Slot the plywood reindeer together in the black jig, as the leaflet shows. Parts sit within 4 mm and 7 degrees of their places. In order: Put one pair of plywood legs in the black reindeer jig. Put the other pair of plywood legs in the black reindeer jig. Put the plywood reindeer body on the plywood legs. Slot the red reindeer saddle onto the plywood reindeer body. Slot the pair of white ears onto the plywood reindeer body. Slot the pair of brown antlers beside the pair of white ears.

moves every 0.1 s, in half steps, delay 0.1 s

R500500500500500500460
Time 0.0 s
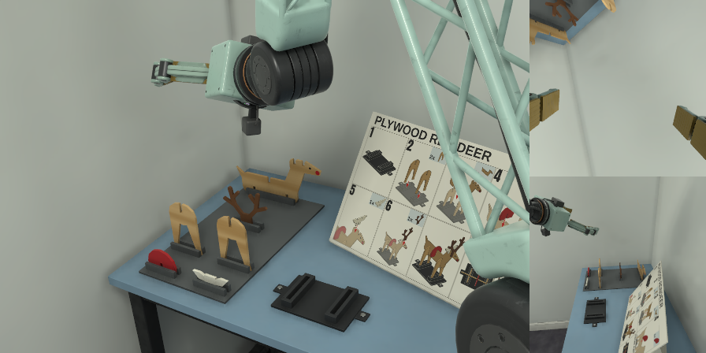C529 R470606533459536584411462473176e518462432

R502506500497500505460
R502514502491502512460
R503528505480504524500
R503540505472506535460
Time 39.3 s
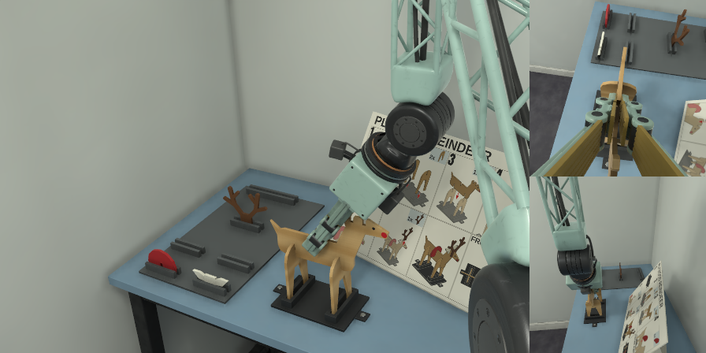C529 R513679512452582531555500584005e554493473

R502514500
R502516500
R502512500
R500508500
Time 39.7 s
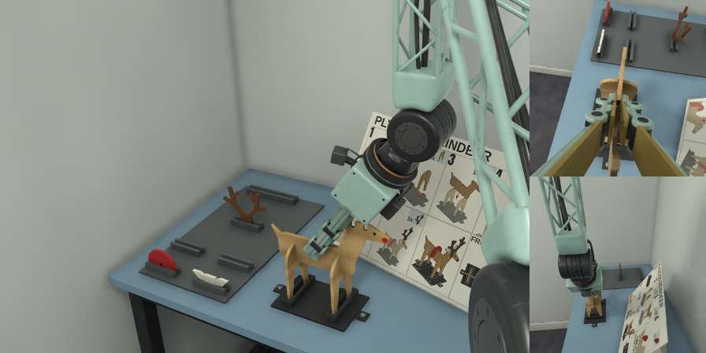C529 R513681512452582532555500584005e554495475

hold
hold
R500504500500500500510
R500504500500500500504
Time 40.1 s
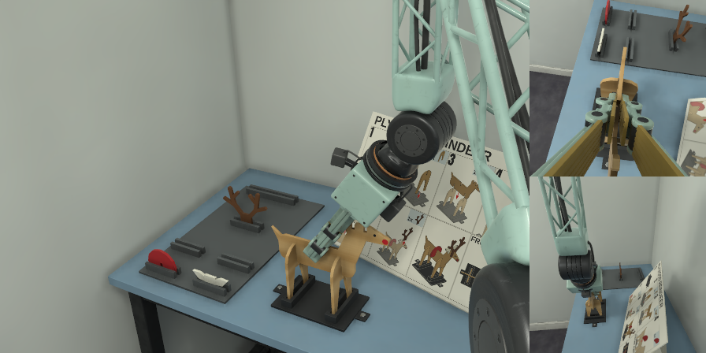C529 R513682512452582532555500584007e554495475

R500502500
hold
hold
hold
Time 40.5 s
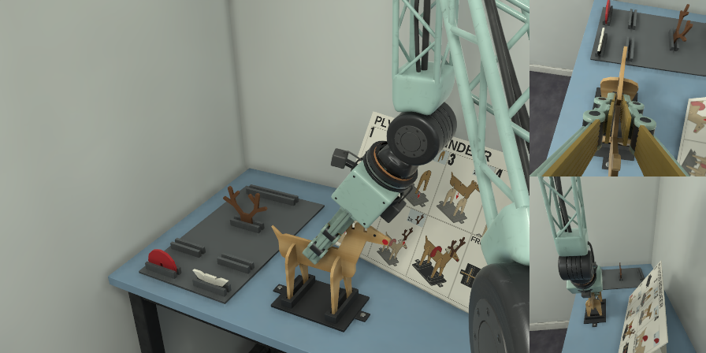C529 R513682512452582532555500584010e554495475

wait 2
R500482500500500500518
R500462500
R496444501
R487440505
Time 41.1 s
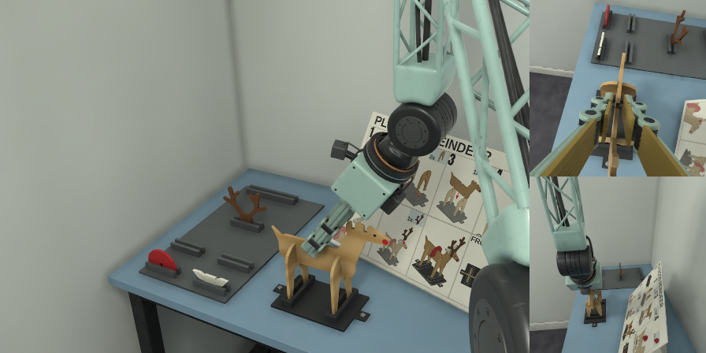C529 R513675512452582532555499584028e554489470

R460446516502500502500
R433460524505500507500
R415478532504500509500
R408488535506500510506
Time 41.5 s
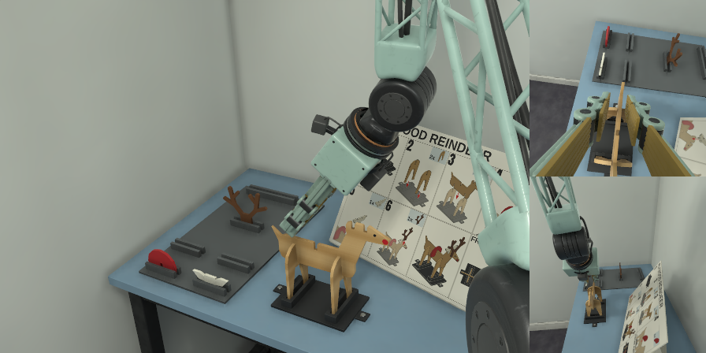C529 R501666517449580533555500584028e545483464

R404498536508500510500
R404506536508500512500
R409516533508500512500
R408526535508500512500
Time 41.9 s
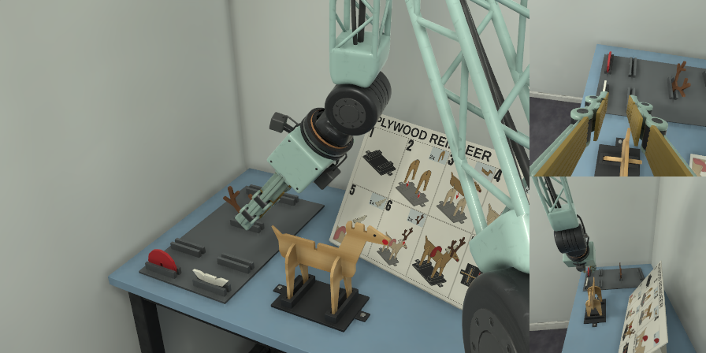C529 R480667525444575536555500584034e532489467

R413540532508500510500
R417548531508500510500
R422556530506500510500
R422560530506500510500
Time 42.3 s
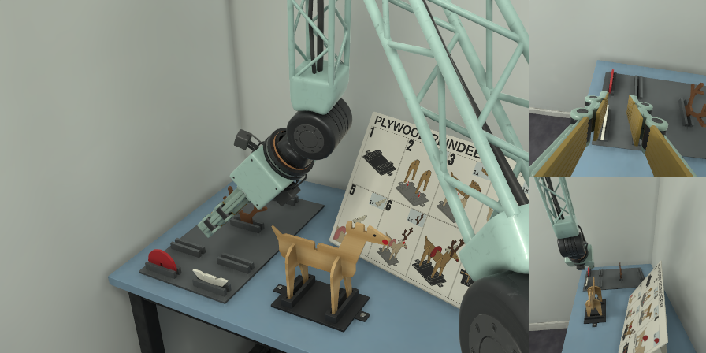C529 R462676531440570539554500584034e519502475

R424560528508500510500
R429556525508502508500
R445544518507502508500
R462532514
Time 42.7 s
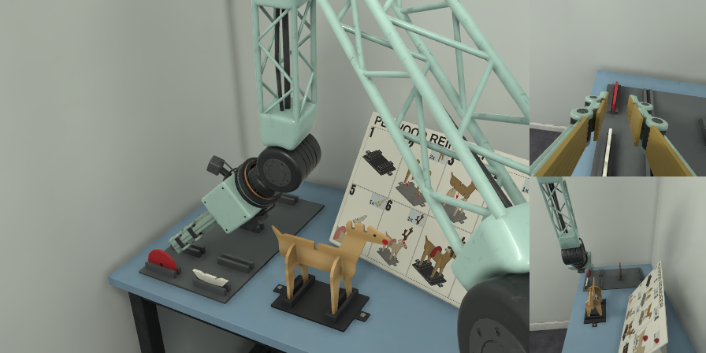C529 R448687536437566541554500584034e510514480

R482516508
hold
hold
hold
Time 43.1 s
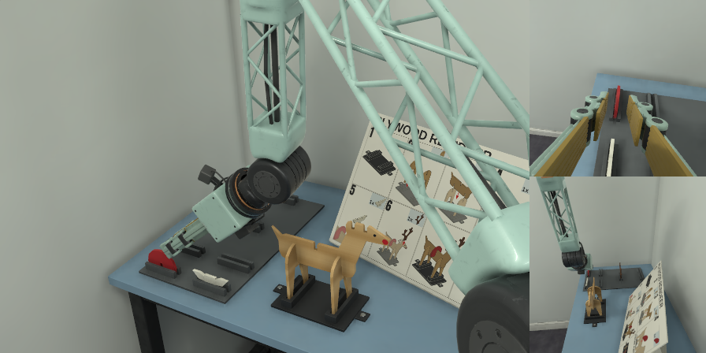C529 R444690538436564542555500584034e506519482

R495512503
R490522508
R483536513
R478540516
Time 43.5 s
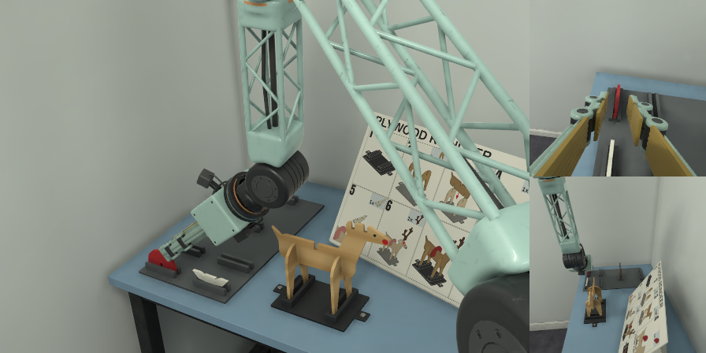C529 R442694539436564542555500584034e504524484

R480536514
R486528509502500500488
R493516503
R496510499
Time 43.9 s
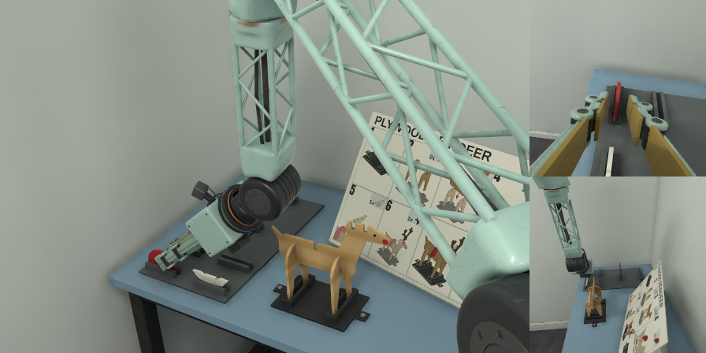C529 R439700542436564542554500584023e501530486

R500504500
hold
hold
R500500498500500500478
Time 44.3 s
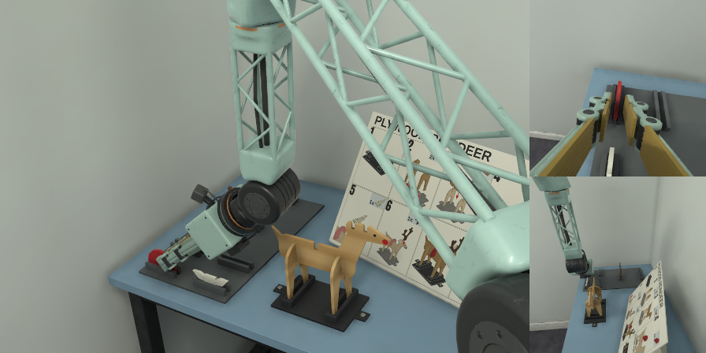C529 R439701542436564542555500584022e501531486

hold
R500500500
hold
hold
hold
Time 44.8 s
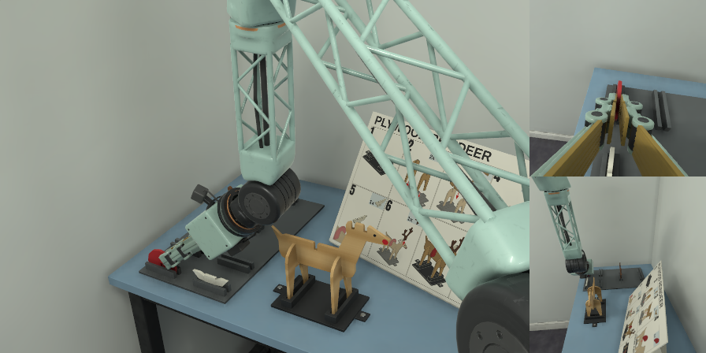C529 R439701541436564542555500584005e501531486

hold
hold
R500480500
R502456500500502500500
R511432494498506500500
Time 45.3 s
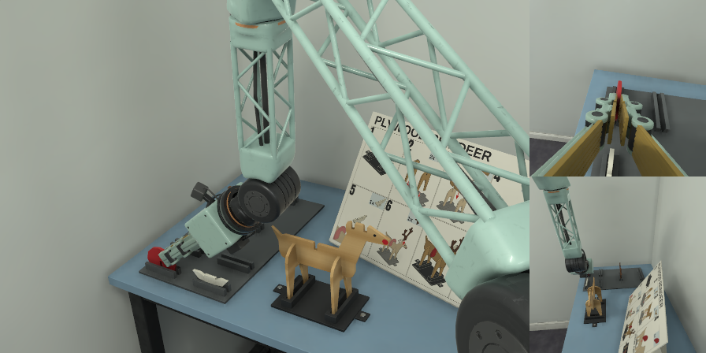C529 R439697541436563543555500583005e501527485

R521422490498512500500
R535428481500524500500
R548444476500534500500
R555452473502538500500
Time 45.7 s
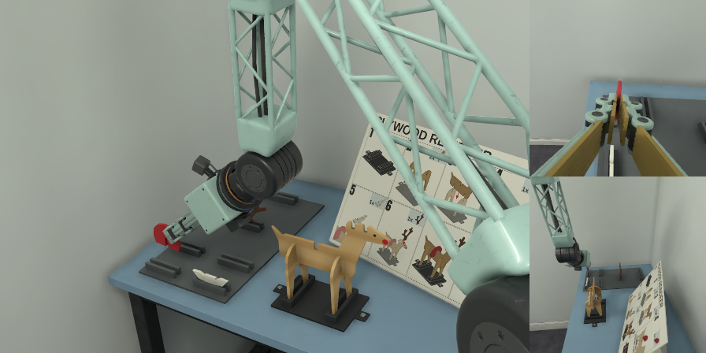C529 R446681538443564552568501573005e502511476

R557454472500538498500
R556454471500538498500
R557454472500538498500
R557458472501538496500
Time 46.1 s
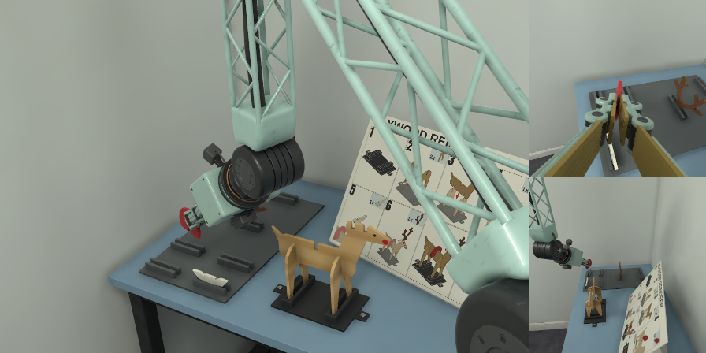C529 R459671531458563565585501553005e499500466

R556462471501540496500
R555466473500542498500
R557470472501542496500
R557474472501540496500
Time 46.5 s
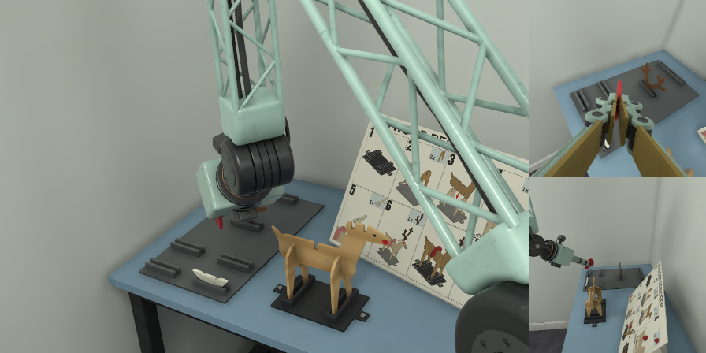C529 R471663525478564574596501527005e494492456

R556478471501540496500
R556482471501540496500
R558488470499542496500
R558492470500542498500
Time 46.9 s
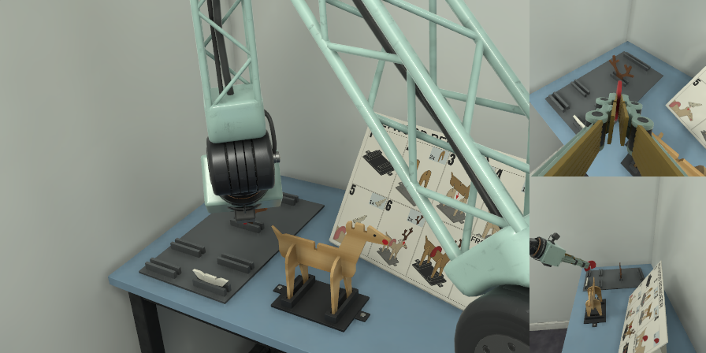C529 R484659519499564577600501500005e488487448

R556496471500540498500
R557498472501540496500
R557500472499540496500
R556500469499540496500
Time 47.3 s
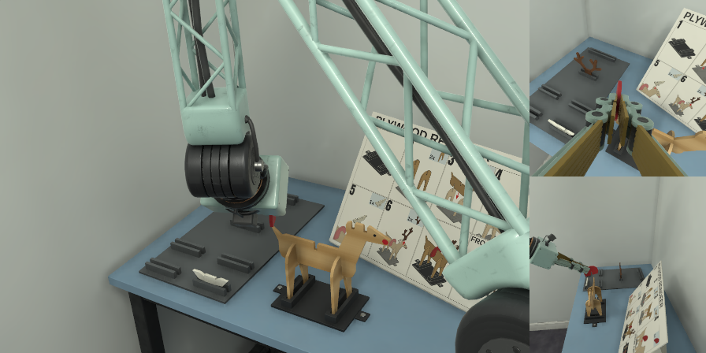C529 R496658513520564574596501473005e484486444

R556502469498540498500
R551512472500538498500
R544524477500532498500
R525536487499520496500
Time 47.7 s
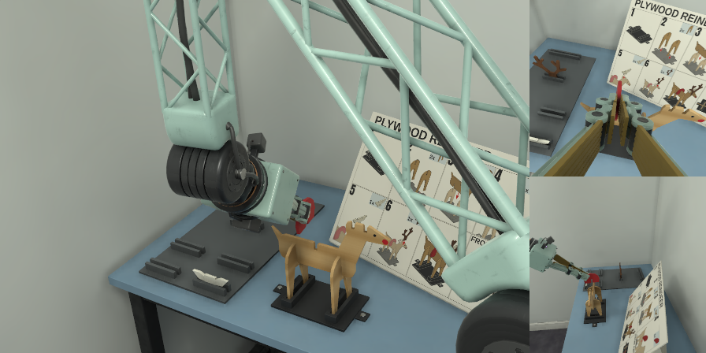C529 R507660507539564566586501449005e480488443

R511540494
R502526500
R500508500
R500498500500500502500
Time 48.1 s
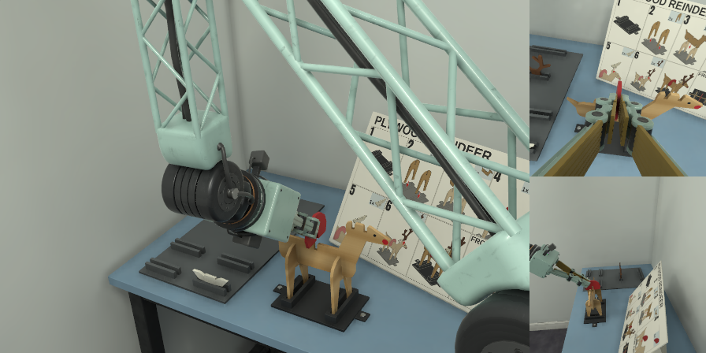C529 R508666506542563565584499446005e476494447

R500500500
hold
hold
R500504500
R500510500
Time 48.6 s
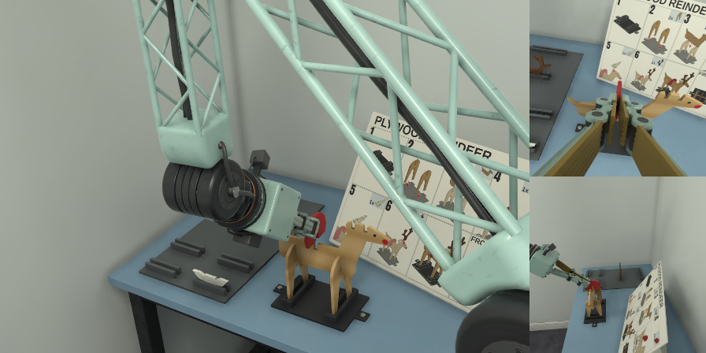C529 R508666506542564565584500446005e477494447

R500512500
R500512500
R500512498
R500512500
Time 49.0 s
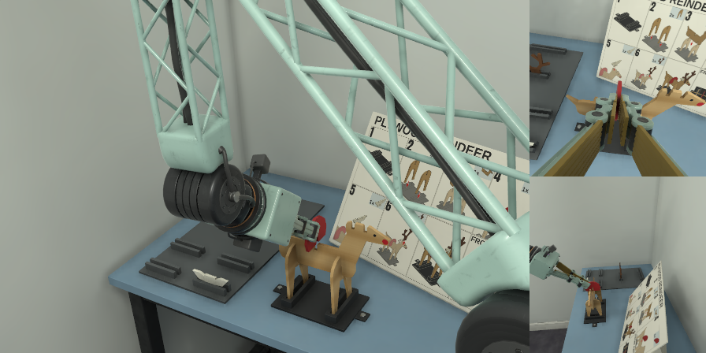C529 R508668506542564565584500446005e475497448

R500512500
R500512500
R500512500
R500514500
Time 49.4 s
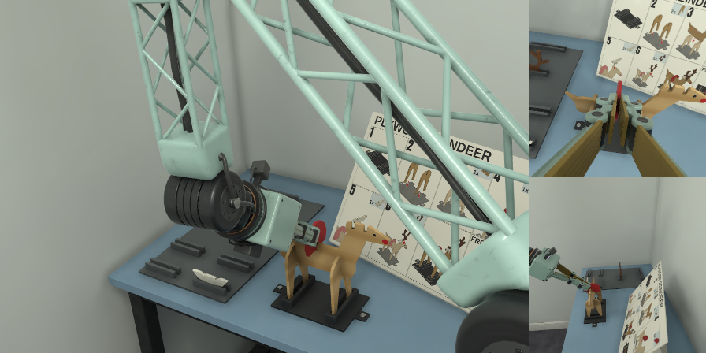C529 R508671506542564565584500446005e474499450

R500514500
R500514500
R500512500
R500512500
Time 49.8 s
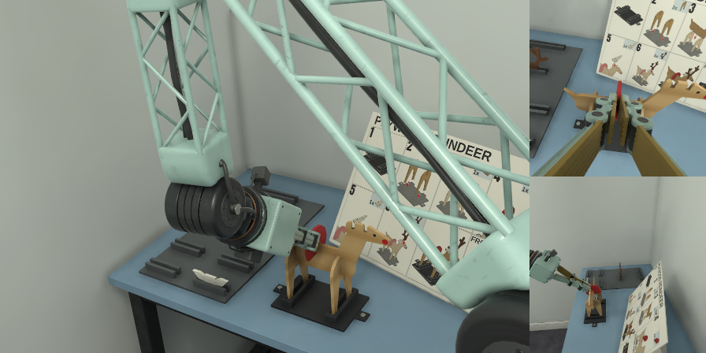C529 R508673506542564565584500446005e473502451

R500512500
R500514500
R500514500500502500500
R500512500
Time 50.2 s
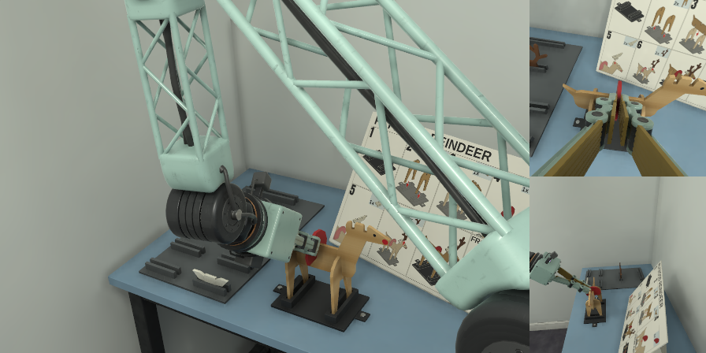C529 R508675506542564565584500446005e472504452

R500508500
hold
R500504500498500502500
hold
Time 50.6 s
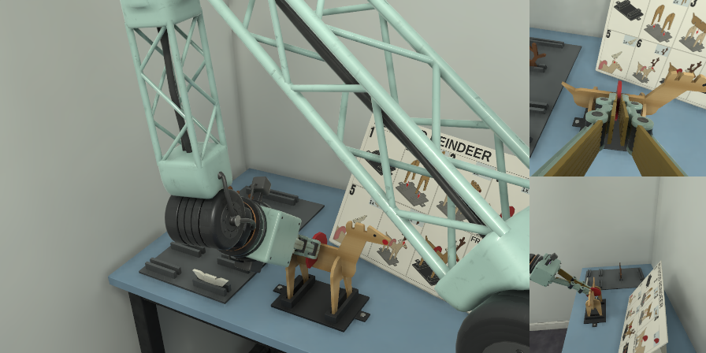C529 R508677506543563565584500445005e470506453

R500500500500500500500
hold
hold
hold
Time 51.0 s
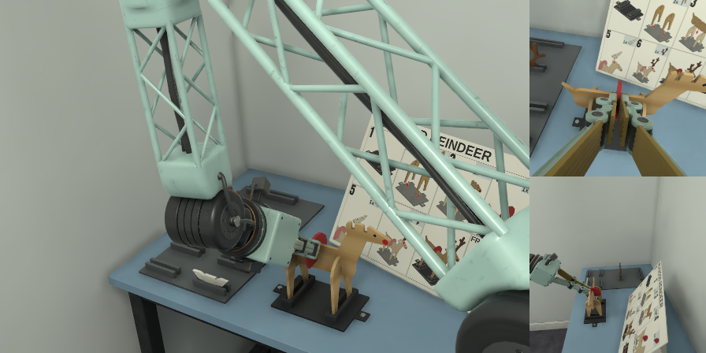C529 R508677506543563565584500445005e470506453

hold
R500500500500500500510
R500500500500500500504
hold
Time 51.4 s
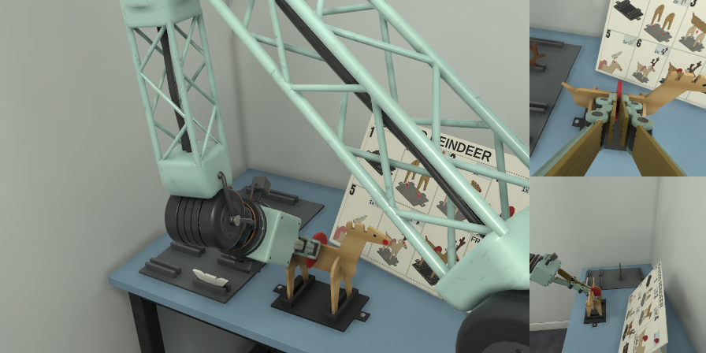C529 R508677506543563565583500445010e470506453

hold
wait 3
R495486495498500502518
R490470488498498502500
R478462487498492502500
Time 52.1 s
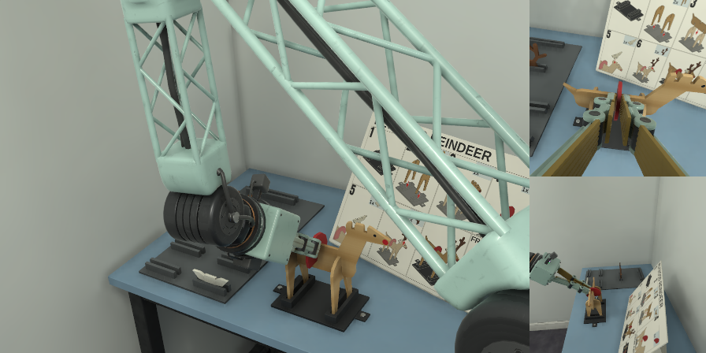C529 R507673504542564565584500445011e471502450

R468468495495484503500
R463488508493476503500
R461510520493468505500
R457524525491466504500
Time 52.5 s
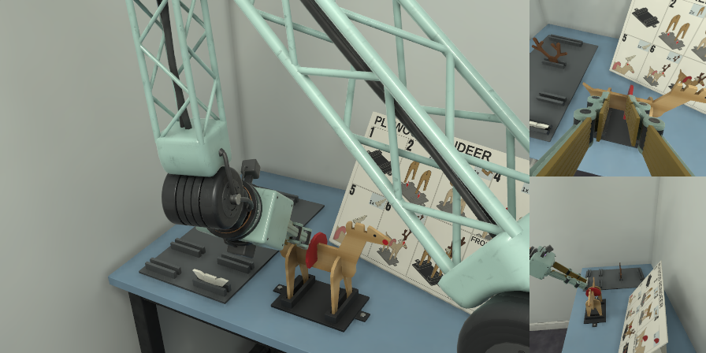C529 R499671506530567568592499460028e475496447

R458522523491464504506
R458522523491464504500
R458524523491464504500
R458522523491464504500
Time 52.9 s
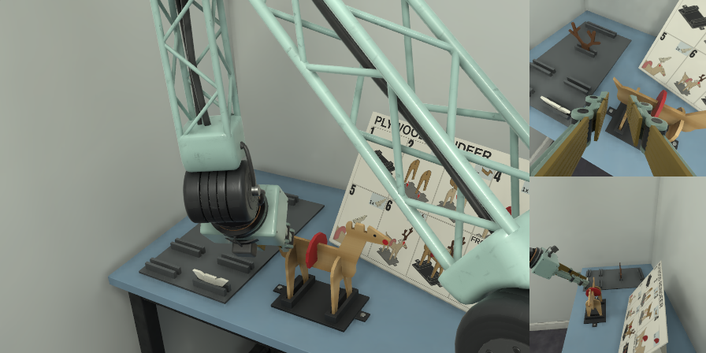C529 R491675510514571569598498481034e479496451

R457520525491462504500
R459520526489462504500
R459520526489462504500
R458522523489464502500
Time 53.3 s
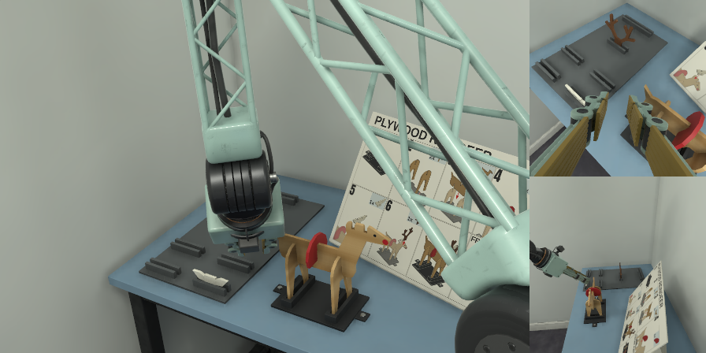C529 R481680516494576564599498511034e488497458

R458522523489464502500
R457520525489462502500
R460520524489462502500
R460520524492464500500
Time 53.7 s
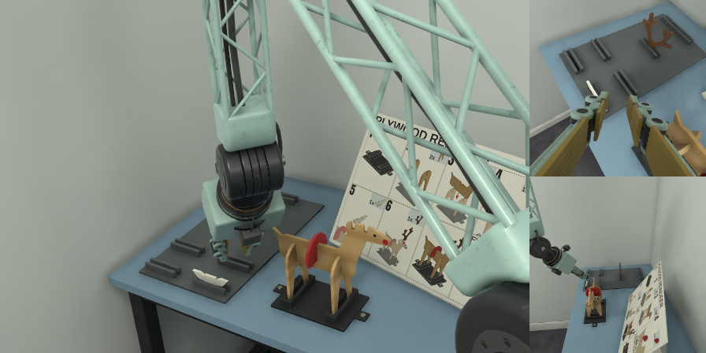C529 R473684520482580557594498533034e493498461

R460520524492464500500
R460520524492464498500
R462520522492466498500
R469516518492472498500
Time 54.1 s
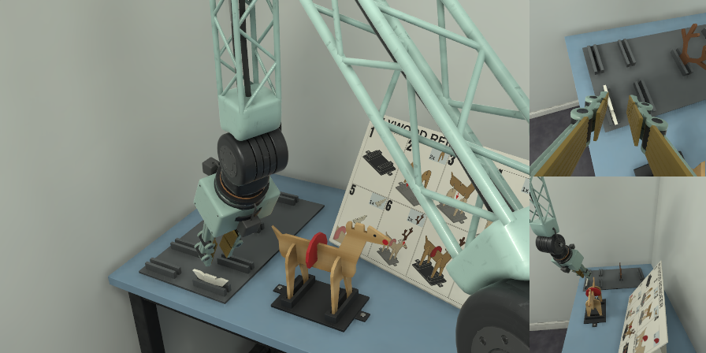C529 R462689526470584544581499558034e498502467

R482510515494480499500
R492506507498490502500
hold
R500500500
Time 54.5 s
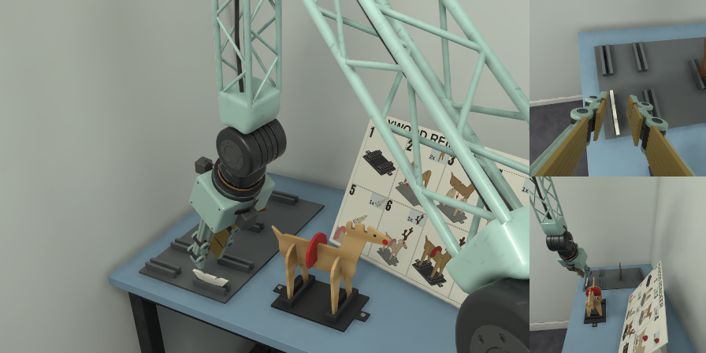C529 R460690528466586539576500565034e500503469

hold
hold
R498504500500494500500
R498508502500488500500
R495514503500480500500
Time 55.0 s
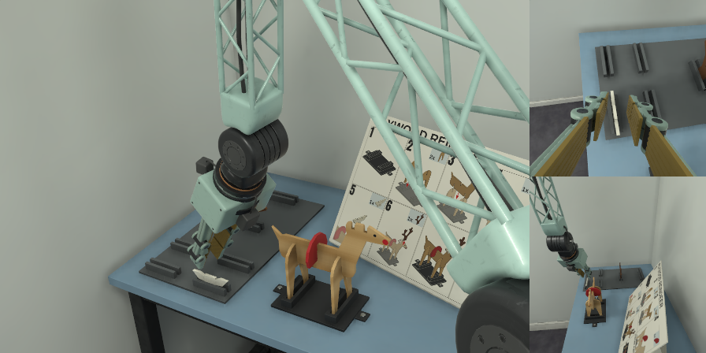C529 R460691528465585538574500568034e501504470

R493520505500474502500
R490526506500472502500
R488530508500472502500
R488530508500482502500
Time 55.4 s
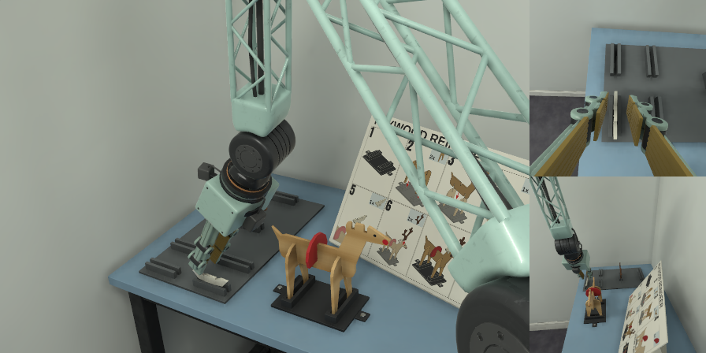C529 R458695529459585531560500580034e504510476

R490532506500492502488
R493522505
R498514502
hold
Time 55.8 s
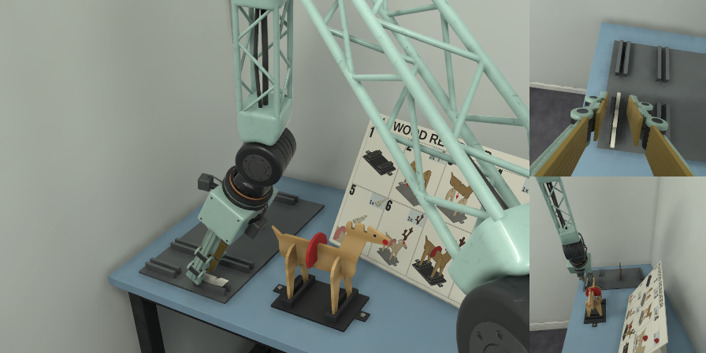C529 R456701530456585528554500584029e504515479

hold
hold
R500500500500500500478
hold
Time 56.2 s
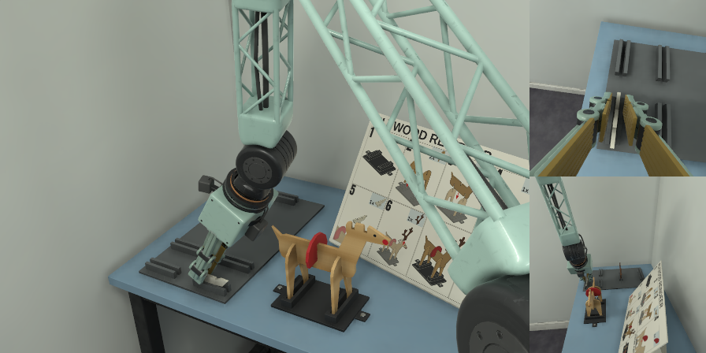C529 R456701530456585528555500584022e504515479

hold
hold
hold
hold
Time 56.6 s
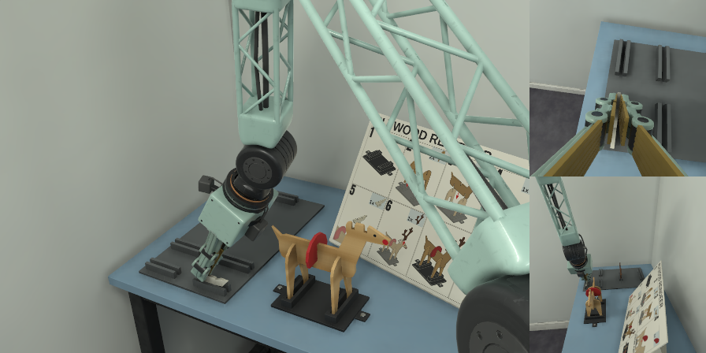C529 R456701530456585528554500584005e504515479

R500480500
R500456500
R511432496500506498500
R522424493500514498500
R540430484498524500500
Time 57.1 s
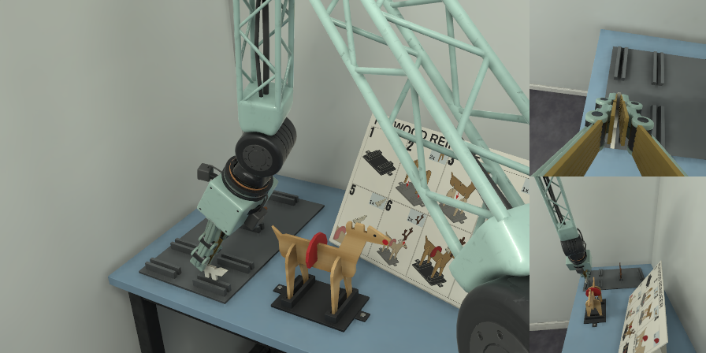C529 R458691530457585531557500582005e506503472

R555444482498532500500
R560452480500536500500
R562450479500536498500
R562452481498538498500
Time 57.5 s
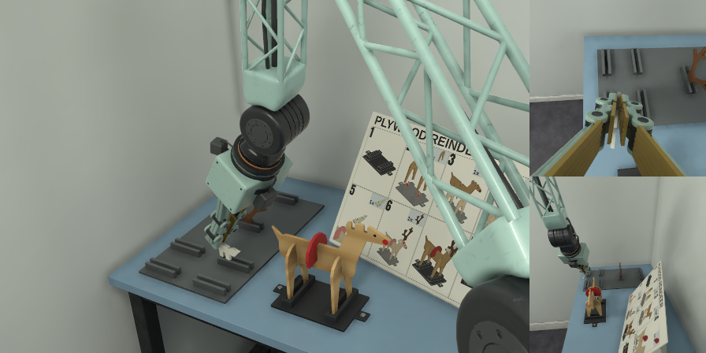C529 R469678526464584540575501566005e511491463

R562454481498538498500
R562454481499538496500
R562454481499538496500
R562458479499538496500
